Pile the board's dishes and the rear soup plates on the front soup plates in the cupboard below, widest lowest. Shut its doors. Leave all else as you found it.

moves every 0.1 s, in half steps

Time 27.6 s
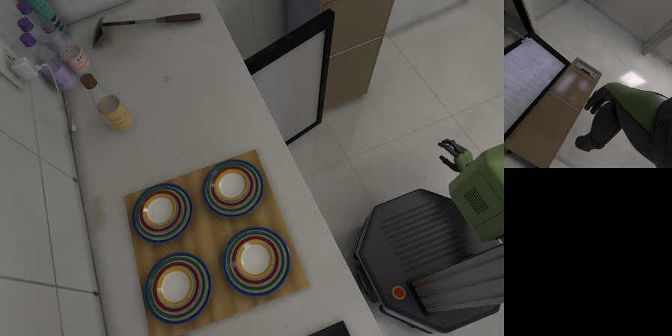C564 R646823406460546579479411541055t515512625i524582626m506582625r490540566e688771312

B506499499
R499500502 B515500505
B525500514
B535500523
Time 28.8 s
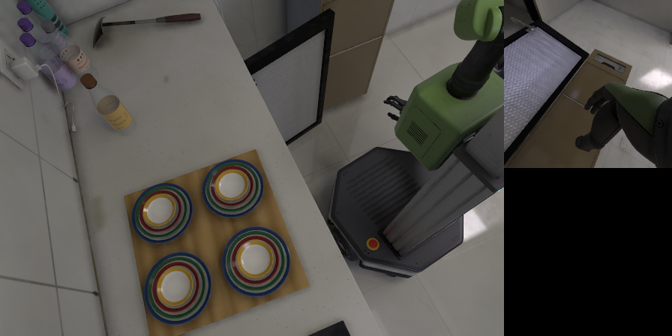C564 R601823462444546569471411536055t515512625i524582626m506582625r490540566e663771375

B564504533
B560503529
B556503525
B548503522
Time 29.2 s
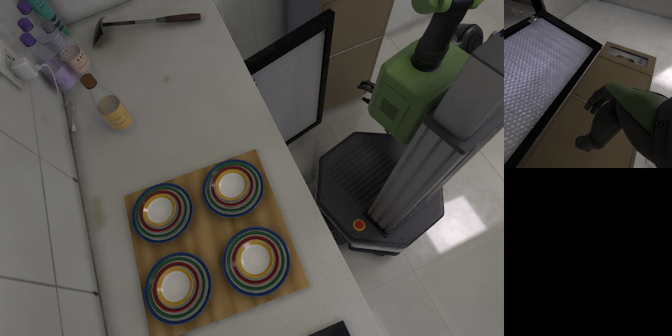C564 R580823480439546564468411534055t515512625i524582626m506582625r490540566e647771402

B540502518
B530502511
B521502507
B510502503
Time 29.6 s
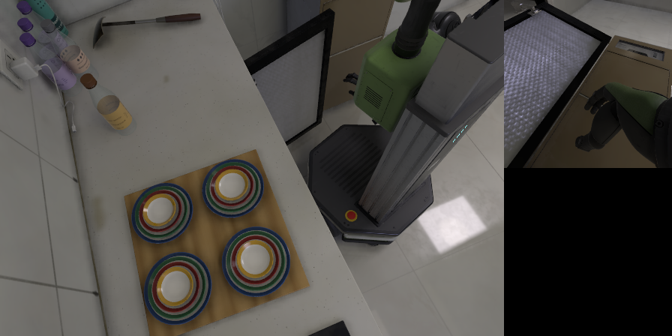C564 R566823491436546561467411532055t515512625i524582626m506582625r490540566e638771416

B503502502
B499502508
B499502516
B500502525
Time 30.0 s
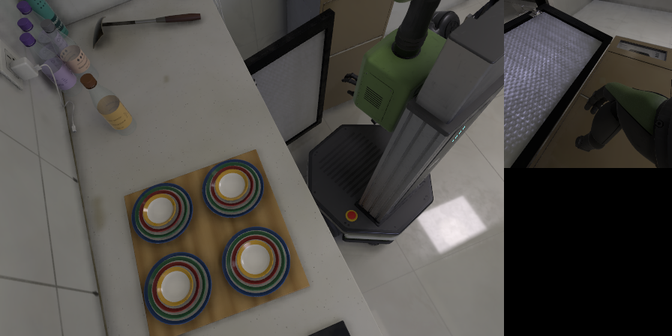C564 R564823491434546560466411531055t515512625i524582626m506582625r490540566e637771417

B500502531
B500502537
R498498499 B500502542
B500501548
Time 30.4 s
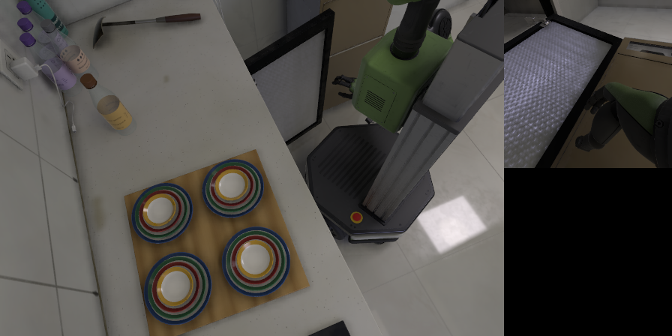C564 R553823488428546552463411527055t515512625i524582626m506582625r490540566e634771423

B500501553
B500502559
B499502563
B499502567
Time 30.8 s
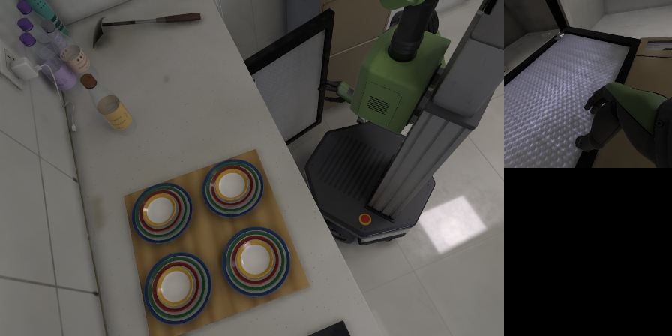C564 R537823482420546538458411520055t515512625i524582626m506582625r490540566e629771432

B499502573
B499502577
B499502579
B499502581
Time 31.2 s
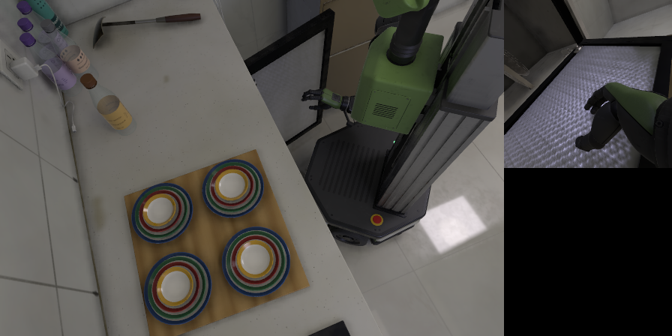C564 R519823470413546519455411510055t515512625i524582626m506582625r490540566e620771443

B499502583
B499502584
B499502584
B499502584
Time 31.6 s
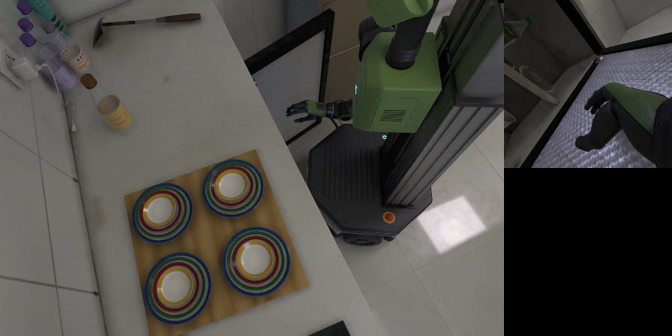C564 R502823452411546496454411498055t515512625i524582626m506582625r490540566e607771451

B498502584
B498502583
B497502582
B497502579
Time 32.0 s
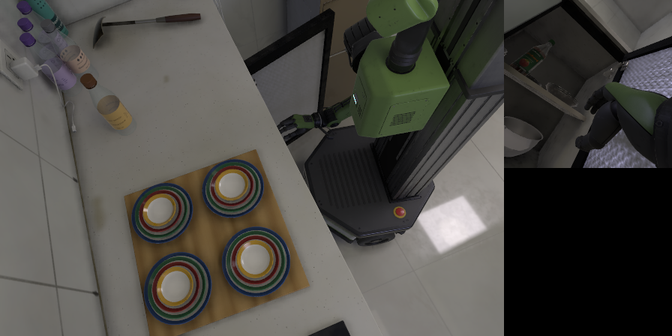C564 R491823432415546475456411487055t515512625i524582626m506582625r490540566e592771456

R500500500 B498503576
B498503574
B498503568
B498503564
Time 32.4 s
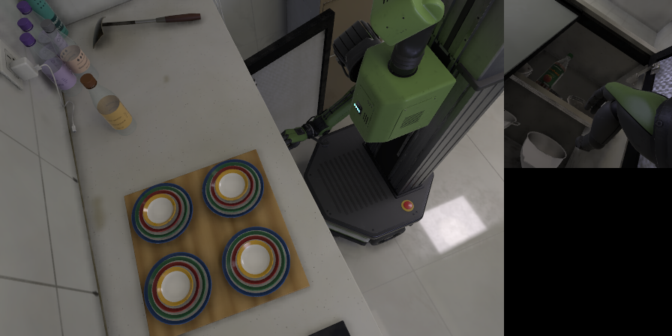C564 R485823412422546457460411478055t515512625i524582626m506582625r490540566e579771458

B498503560
B498503554
B499503548
B499503542
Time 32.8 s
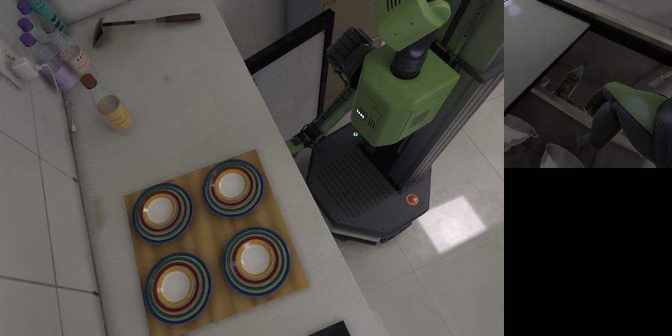C564 R484823397430546445464411471055t515512625i524582626m506582625r490540566e569771457

B499503535
B499503529
B500503523
B500503515
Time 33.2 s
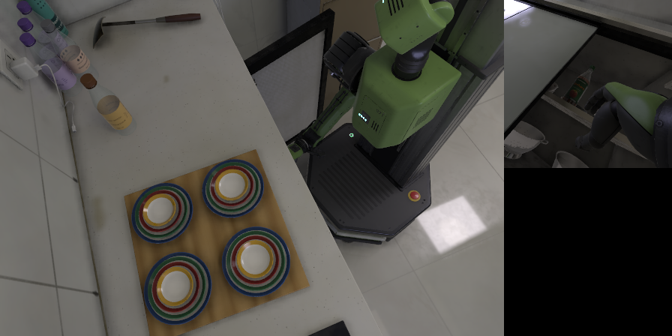C564 R485823390435546440466411469055t515512625i524582626m506582625r490540566e564771456

B500503507
R502500501
hold
hold
hold
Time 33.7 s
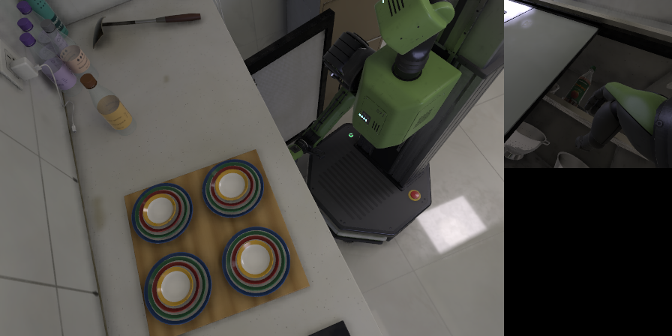C564 R485823389435546439466411468055t515512625i524582626m506582625r490540566e563771456

B496500502
B483500509
B468499519
B459499530
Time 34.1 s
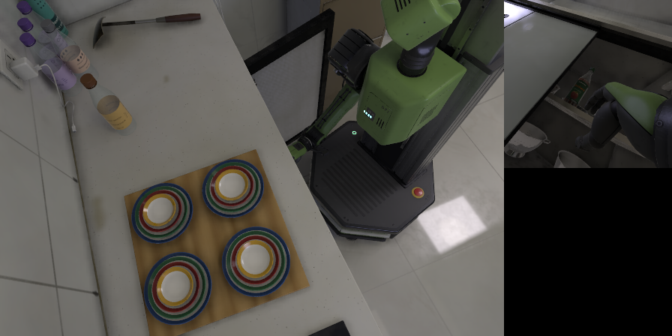C564 R489823392435546439466411468055t515512625i524582626m506582625r490540566e569771460

B461498532
B472498526
hold
hold
